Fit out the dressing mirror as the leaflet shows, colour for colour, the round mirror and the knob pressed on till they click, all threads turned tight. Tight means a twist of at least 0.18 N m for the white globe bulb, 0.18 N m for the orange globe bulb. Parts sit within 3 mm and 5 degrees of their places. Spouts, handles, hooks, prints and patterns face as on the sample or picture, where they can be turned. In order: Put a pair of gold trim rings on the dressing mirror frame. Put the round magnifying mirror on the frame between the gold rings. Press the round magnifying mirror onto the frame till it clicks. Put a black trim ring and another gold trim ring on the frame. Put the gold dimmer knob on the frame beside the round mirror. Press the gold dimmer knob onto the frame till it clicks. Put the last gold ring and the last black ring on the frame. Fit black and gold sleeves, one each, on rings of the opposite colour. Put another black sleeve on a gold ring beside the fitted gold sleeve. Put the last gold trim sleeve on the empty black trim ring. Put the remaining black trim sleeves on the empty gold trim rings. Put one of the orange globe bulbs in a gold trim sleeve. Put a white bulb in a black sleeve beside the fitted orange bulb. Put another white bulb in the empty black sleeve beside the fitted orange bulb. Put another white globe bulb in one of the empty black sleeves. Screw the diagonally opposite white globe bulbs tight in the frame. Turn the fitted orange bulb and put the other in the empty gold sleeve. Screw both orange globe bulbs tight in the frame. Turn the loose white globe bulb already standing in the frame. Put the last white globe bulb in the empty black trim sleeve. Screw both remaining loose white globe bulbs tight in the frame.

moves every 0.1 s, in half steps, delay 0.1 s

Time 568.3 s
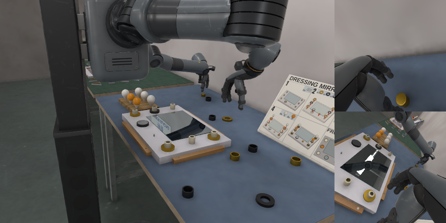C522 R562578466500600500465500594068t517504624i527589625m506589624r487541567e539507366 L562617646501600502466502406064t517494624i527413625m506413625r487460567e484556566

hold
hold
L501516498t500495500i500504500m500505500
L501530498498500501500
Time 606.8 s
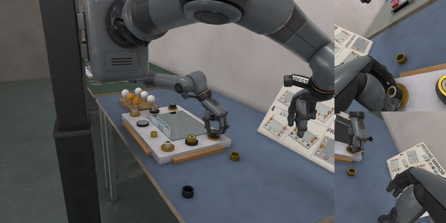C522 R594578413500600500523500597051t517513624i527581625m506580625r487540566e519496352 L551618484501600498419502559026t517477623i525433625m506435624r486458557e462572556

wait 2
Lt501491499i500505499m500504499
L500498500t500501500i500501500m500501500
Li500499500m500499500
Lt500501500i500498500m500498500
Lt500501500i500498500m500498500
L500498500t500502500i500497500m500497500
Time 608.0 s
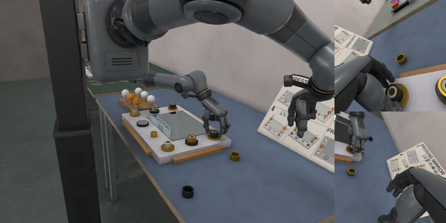C522 R594578413500600500523500597051t517513624i527581625m506580625r487540566e519496352 L551616484501600498419502559052t517488624i527420625m506420625r487459561e462572557

L516462470500506500500r500501504
L530470444500510500500r500500503
L541492424500514500500r500500502
L545514416500514500500
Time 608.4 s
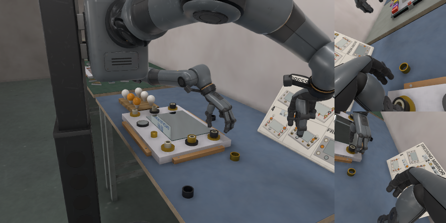C522 R594578413500600500523500597051t517513624i527581625m506580625r487540566e519496352 L556609475501600498423502564057t517490624i527416625m506417625r487460566e474572551

L543524419499512498500
L537528427499512498500
L526528447499508498500
L517526466499506498500
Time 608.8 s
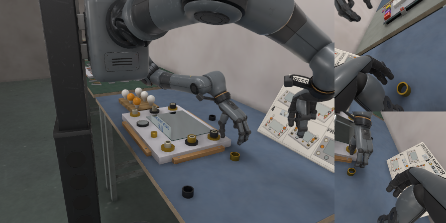C522 R594578413500600500523500597051t517513624i527581625m506580625r487540566e519496352 L565614458501600498429502571057t517490624i527416625m506417625r487460567e485571540

L510518485
hold
L498500501
hold
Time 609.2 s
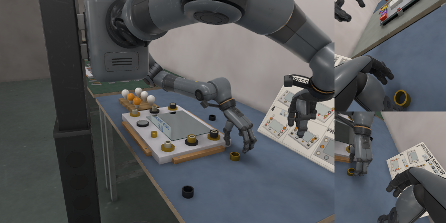C522 R594578413500600500523500597051t517513624i527581625m506580625r487540566e519496352 L566617455502600498431502572057t517490624i527416625m506417625r487460567e486571538

hold
hold
L500516500t500495500i500504500m500505500
L500530500502500501500
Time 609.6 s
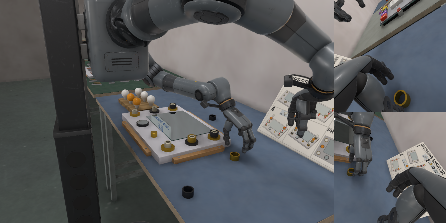C522 R594578413500600500523500597051t517513624i527581625m506580625r487540566e519496352 L566619455502600498431503572055t517489624i527417625m506418625r487460567e486572537

L500536500i500504500m500505500
L502532499t500496500i500505500m500506500
L500526500t500496500i500505500m500506500
L498518501t500496500i499506500m500506500
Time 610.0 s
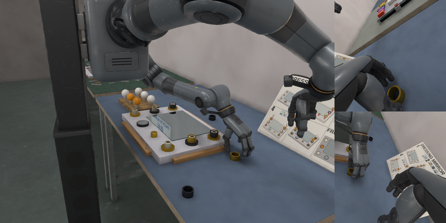C522 R594578413500600500523500597051t517513624i527581625m506580625r487540566e519496352 L566626455501600499431501572043t517484624i526423625m506426625r487460567e485572536

L498510501t500496500i499506500m500506500
Lt500496500i499507500m500506500
L500500500t500496500i499507500m500506500
Lt500495500i499507500m500506500
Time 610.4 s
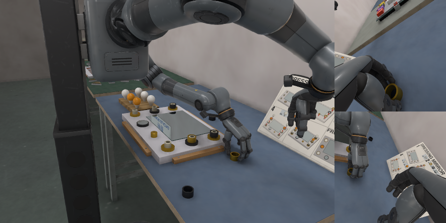C522 R594578413500600500523500597051t517513624i527581625m506580625r487540566e519496352 L566627455501600499431501572031t517480624i525432625m506433625r487460567e485572535

Lt500500499i499507500m500501500
Lt500495499i500503499m500502499
Lt501488498i500504498m500505498r500500498
Lt501483497i500506498m500507497r500500497
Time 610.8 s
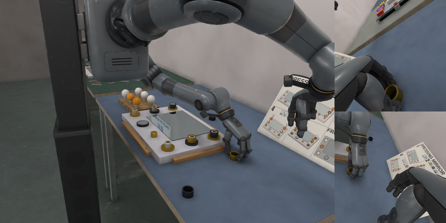C522 R594578413500600500523500597051t517513624i527581625m506580625r487540566e519496352 L566627455501600499431501572028t517479624i525434625m506434625r487460566e485572535

L500498500t501487498i500505499m500505498r500500497
L500494500i500506499r500500497
L500482500i499506498m500506498r500500497
L500468506r500500497
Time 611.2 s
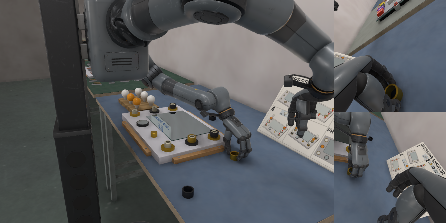C522 R594578413500600500523500597051t517513624i527581625m506580625r487540566e519496352 L566625455501600499431502572027t516478624i525434625m506434625r487460562e485572536

L498458530r500500497
L496454557t502487497i499507498
L494460581t502486497r500499497
L493466600t502484496i499508498m500507497
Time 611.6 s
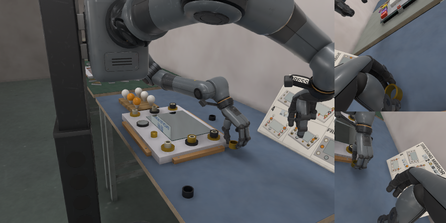C522 R594578413500600500523500597051t517513624i527581625m506580625r487540566e519496352 L566616467502600499431502572027t517478624i525434625m506435625r487459559e483570546

L492470604m500508497
L492472604r500499499
L493472606500500500500
L493474606
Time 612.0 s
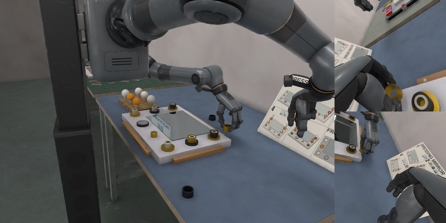C522 R594578413500600500523500597051t517513624i527581625m506580625r487540566e519496352 L564609490502600499430502572027t517478623i525434625m506435625r487458557e475565562

L493476600
L495476593
L497480576
L496486553
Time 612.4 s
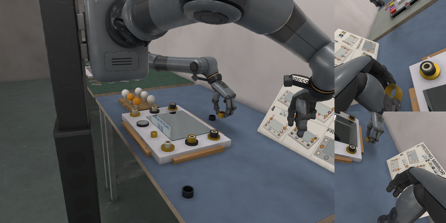C522 R594578413500600500523500597051t517513624i527581625m506580625r487540566e519496352 L563604510502600498431503572027t517478623i525434625m506435625r487458557e468557573

L498492528
hold
hold
hold
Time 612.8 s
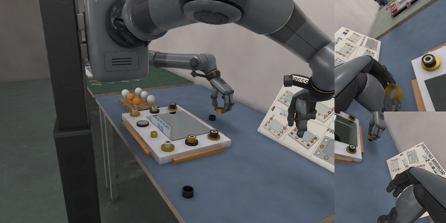C522 R594578413500600500523500597051t517513624i527581625m506580625r487540566e519496352 L563603513502600498431502572027t517478623i525434625m506435625r487458557e467555574

hold
B499500501
B492500503
B480500509
B466500515
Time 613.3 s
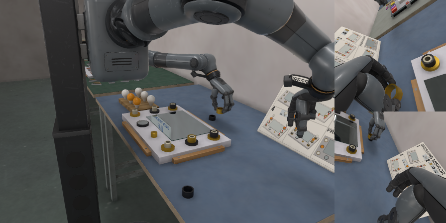C522 R593579413500600500522500597051t517513624i527581625m506580625r487540566e516496351 L561604513501600498430502572027t517478623i525434625m506435625r487458557e463556573

B453499521
B445499523
R494494500 L492496500499500498500 B441499524
B442499523
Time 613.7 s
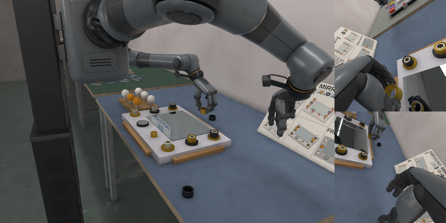C522 R575578415500600500516500599051t517513624i527581625m506580625r487540566e502496348 L536603513502600498426502567027t517478623i525434625m506435625r487458557e433556566

B446499523
L504502501 B454499520
L504502501 B464499514
B477499508
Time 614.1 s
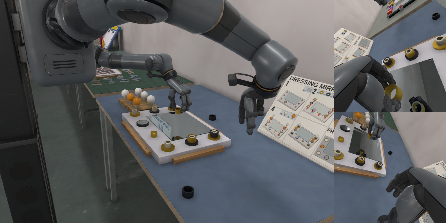C522 R556578416501600500510500600051t517513624i527581625m506580625r487540566e489496345 L511603511502600498422503562027t517478623i525434625m506435625r487458557e407556559

hold
hold
hold
hold
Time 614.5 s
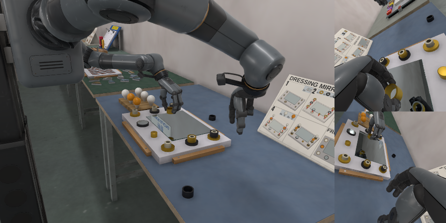C522 R554578416500600500509500600051t517513624i527581625m506580625r487540566e487496345 L508603511502600498421503561027t517478623i525434625m506435625r487458557e405556558

hold
L494496502 B500500500
L492492515
L487488535
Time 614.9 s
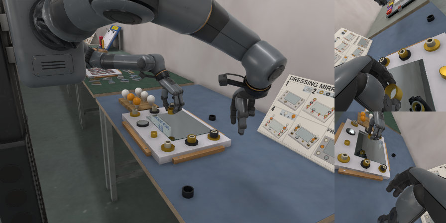C522 R553578416500600500509500600051t517513624i527581625m506580625r487540566e487496345 L508603511502600498421503562027t517478623i525434625m506435625r487458557e404555558

L478492560
L469496580
L461500590500498500500
L460504594
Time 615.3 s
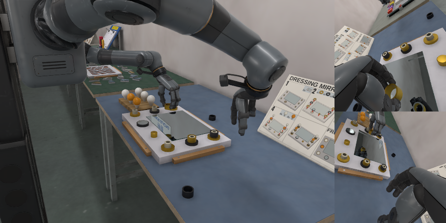C522 R554578416500600500509500600051t517513624i527581625m506580625r487540566e487496345 L502601525502600498421503561027t517478623i525434625m506435625r487458557e395548564

L463508596
L464508593
L464510593
L464512585502498501500
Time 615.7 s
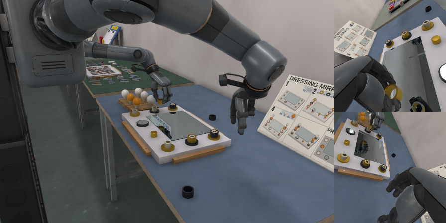C522 R554578416500600500509500600051t517513624i527581625m506580625r487540566e488496345 L494603546503600498421503561027t517478623i525434625m506435625r487458557e386541567

L471514566
L482516545t503484497r500499500
L491512521
L498504507
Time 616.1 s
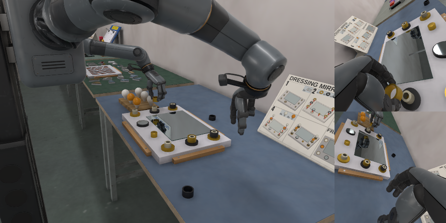C522 R553578416500600500509500600051t517513624i527581625m506580625r487540566e488496345 L488606559502600499420503560027t517478623i525434625m506435625r486457557e383539567

hold
hold
hold
hold
hold
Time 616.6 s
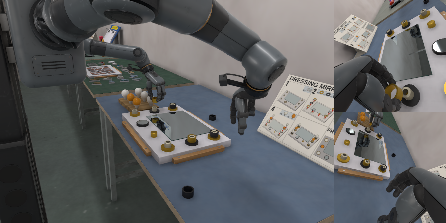C522 R554578416500600500509500600051t517513624i527581625m506580625r487540566e487496345 L488606559502600499420503560027t518478624i525434625m506435625r486457557e383539567

L501498498
hold
hold
hold
L497508490
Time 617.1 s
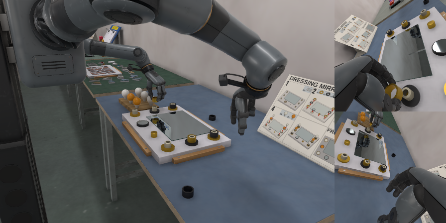C522 R554578416500600500509500600051t517513624i527581625m506580625r487540566e487496345 L489606559502600499420502560027t518478624i525434625m506435625r486457557e383539567

L493516483
L493520481
L496518485t501484496m500507497
L498516492
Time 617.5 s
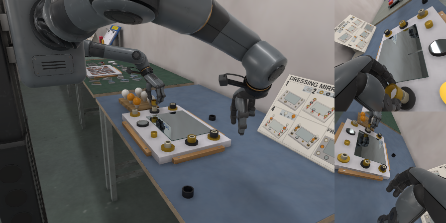C522 R554578416500600500509500600051t517513624i527581625m506580625r487540566e487496345 L487610555502600499420502560027t518478624i525434625m506435625r486457557e382541566

L499514498
L500514500
L500514500
L500516500
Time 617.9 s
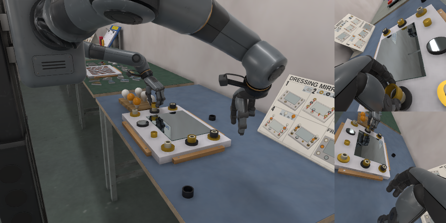C522 R554578416500600500509500600051t517513624i527581625m506580625r487540566e487496345 L488612555502600499420503560027t517477623i525434625m506435624r486457557e383542566

L498522501
L498526501
L496530501
L496530501
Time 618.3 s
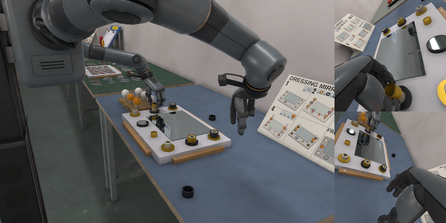C522 R553578415500600500509499600051t517513624i527581625m506580625r487540566e488496345 L488614555503600500420502560027t517477623i525433625m506434625r486457557e384543565

hold
hold
L497494503
L500468506
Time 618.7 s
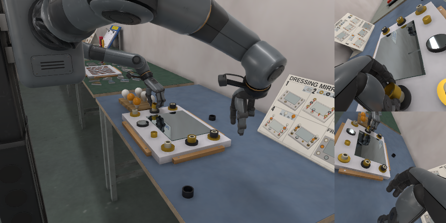C522 R553578415500600500509500600051t517513624i527581625m506580625r487540566e487496345 L487613555502600499420502560027t517477623i525434625m506434625r486457557e383543565

L507458517
L507460523
L502478516
hold
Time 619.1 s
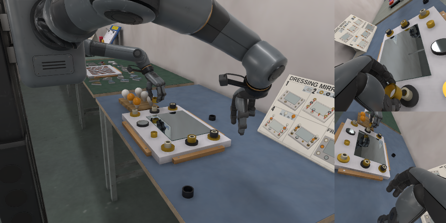C522 R553578416500600500509500600051t517513624i527581625m506580625r487540566e487496345 L488606559502600499420502560027t517478623i525434625m506434624r486457557e383540567

hold
hold
hold
L495508491497500497500
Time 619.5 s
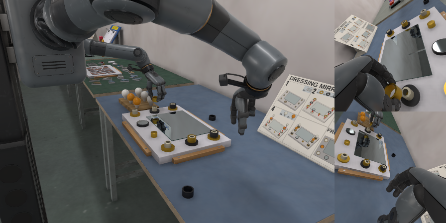C522 R554578416500600500509500600051t517513624i527581625m506580625r487540566e487496345 L489606559502600499420502560027t517478623i525434625m506434624r486457557e383540567

L491516484493500491500
L491522482492500488500
L492522486492500488500
L496520493
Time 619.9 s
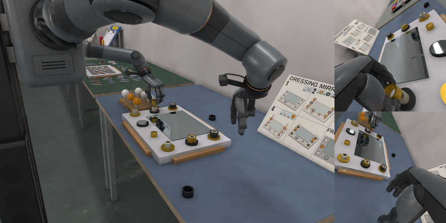C522 R554578416500600500509500600051t517513624i527581625m506580625r487540566e487496345 L487610555510599493421512560027t517478623i525434625m506434624r486457557e380542565

L498516499
L500514500
L500514500
L500516500
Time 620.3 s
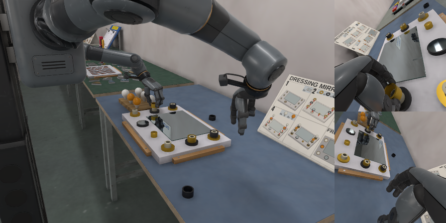C522 R554578416500600500509500600051t517513624i527581625m506580625r487540566e487496345 L487613555510599493421513560027t517478623i525434625m506434624r486457557e380544564

L500518500
L500518500
L500514500
L500508500
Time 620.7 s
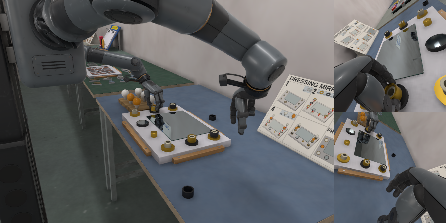C522 R554578416500600500509500600051t517513624i527581625m506580625r487540566e487496345 L487617555511599493421513560027t517478623i525434625m506434624r486457557e380546563

hold
hold
hold
R484508496500484500500t500497500i500503500m500503500 Lt500492499i500504499m500504499
R468518490500468500500 L498502501t499500500i500501500m500501500
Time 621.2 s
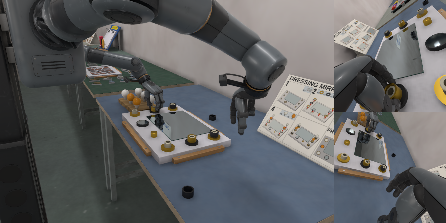C522 R553578416500600500507500600052t517513624i527581625m506580625r487540566e487496345 L487617555510599493421512560027t517478623i525434625m506434624r486457557e381546563

R459530487500456500500 Lt500501500i500499500m500499500
R454540486501450502500 L500500500t500501500i500498500m500498500
R454546484501448502500 Lt501501500i500497500m500497500
R454548486502448501500 L500498500t500502500i500497500m500497500
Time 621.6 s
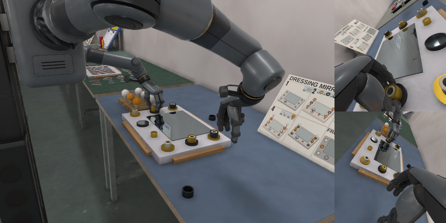C522 R544585413500600501474499596057t517510624i527583625m506583624r487540566e489499345 L487617555510599493421513560031t516480623i525432625m506432625r486457557e380546563

R454548486501448502500 L500496500t500508500i501490500m500490500r500501504
R456546485500448500500 L500492500t500512500i501486500m500486500r500502506
R454548486500448500500 L502476499500496500500t500509500r500502507
R454548486501448502500 L510460499500492500500t500503500r500501505
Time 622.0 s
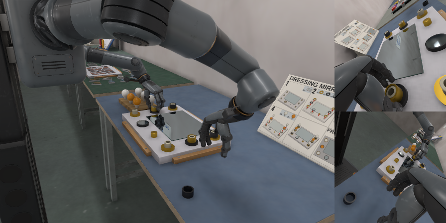C522 R534596409500600501438499579057t517510624i527583625m506583624r487540566e492506347 L487616555510599493421513560053t517489623i527420625m506420625r487459561e380545564

R454548486501448502500 L543456496501484502500r500501504
R456548485500448500500e513524511 L575464493501476504500
R457550487500448500500e515524515 L597482489501470504500
R461550488499448502500 L607498488501468502500
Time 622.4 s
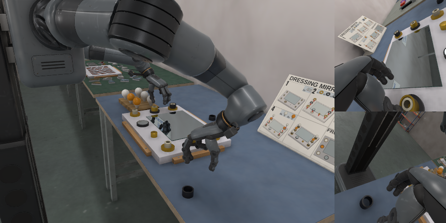C522 R524607406499600502412498548057t517510624i527583625m506583624r487540566e495512349 L498607554509599495413510547057t517490623i527417625m506417625r487460566e389547564

R468546490499456502500 L609506490502468501500
R475538493500464500500 L609510490503468503500
R488522495500480500500 L607512488501468504500
L609514488501468502500
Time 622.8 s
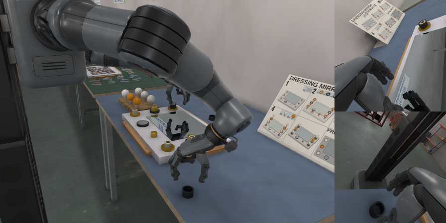C522 R517616405497600501402497519057t517510624i527583625m506583624r487540566e497517351 L522609552507600498403507525057t517490623i527417625m506417625r487460566e409555558

R500500500 L611514489502468501500
R500500500500500500500 L610514492503468503500
L605516491501468504500
L595518492501470502500
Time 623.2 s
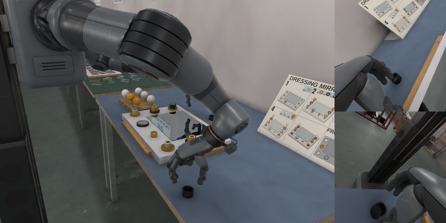C522 R517616404497600501402497518057t517510624i527583625m506583624r487540566e497517351 L546612550504600500400504501057t517490623i527417625m506417625r487460566e434556545

L575522493501476502500
L551524496502484501500
L523516500502492499500
L504508501
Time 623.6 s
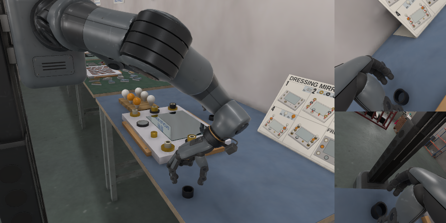C522 R518617404497600501402497518057t517510624i527583625m506583624r487540566e497517351 L560616548502600500401502485057t517490623i527416625m506417625r487460566e448551533

hold
L498502501
R500502500t500504500i500498500m500497500 L500504500t500496500i500502500m500503500
R502514499t500506500i500496500m500495500 L501516502t500494500i500504500m500505500
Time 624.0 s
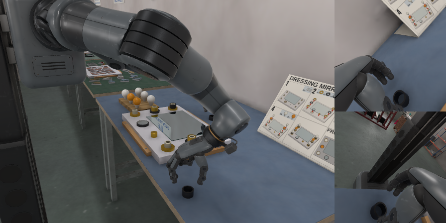C522 R517616405497600501402497518057t517510624i527583625m506583624r487540566e497517351 L560616548503600500401503485057t517490623i527417625m506417625r487460566e448551533

R502528501m500495500 L501530504i500504500m500505500
R501534502t500504500i500495500m500495500 L501536504t500496500i500505500m500505500
R501534502t500504500i500495500m500495500 L501536504t500496500i500505500m500506500
R500528500i499494500m500495500 L500528500i499506500m500506500e523484477
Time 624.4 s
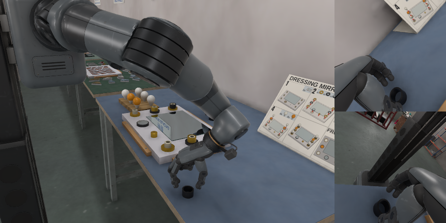C522 R518622405497600501402497518045t517516624i526578625m506576625r487540566e498522353 L561623549502600500401502485045t517484623i526422625m506423625r487460566e452550528

R499518498t500504500i499494500m500495500 L500518500t500497500i499506500m500506500e516484483
R499508498t500504500i499494500m500495500 L499506502t500496500i499506500m500506500
Rt500504500i499493500m500495500 Li499506500m500506500
Rt500504500i499493500m500495500 Lt500496500i499506499m500506499
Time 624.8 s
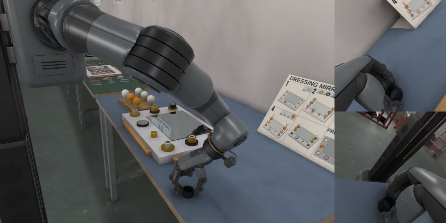C522 R518626405497600501402497518033t517521624i526570625m506570625r487540566e498523354 L561626549503600500401503485033t517480623i526430625m506431625r487460566e453548527

Rt500499500i500496500m500495500 L500500500t500499500i499507499m500503499
Rt500501500i500497499m500499500 Lt500498500i500502500
Rt501509499i500495499m500498499r500500499 L500500500501500502500t501491499i500503500m500504499r500500499
Rt502516497i499493498m500497498r500500497 L500500500t501484497i500506498m500506498r500500497
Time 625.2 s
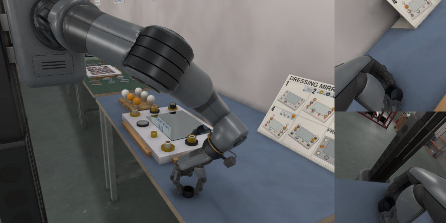C522 R518626405497600501402497518030t516520624i525566625m506567625r487540566e498523354 L561626549502600500401502485030t517480624i525433625m506434624r487460566e454548526

R501496502t502519496i499491498m500494498 L501496498t501483496i499508497m500507497
R501484502i499491497m500494498r500500497 L500484500t501483496i499510497m500509497r500500497
R499472504i499489497m500492498r500500497 L496472501r500500497
R493462521r500500497 L475464499r500500497
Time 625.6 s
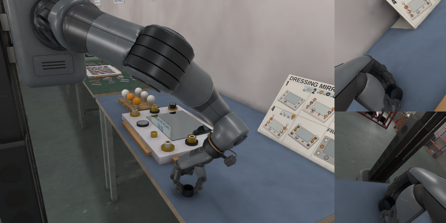C522 R518624405497600501402497518028t516523624i525567625m506567624r487540563e498521353 L561624549502600501401502485027t517478623i525434624m506435624r487460563e451549530

R489456541r500500497 L450458500i499509498r500500497
R482458568 L421464502499502498500
R479466587r500501497 L404472500r500499497e389544557
R477472594 L398482498498502501500
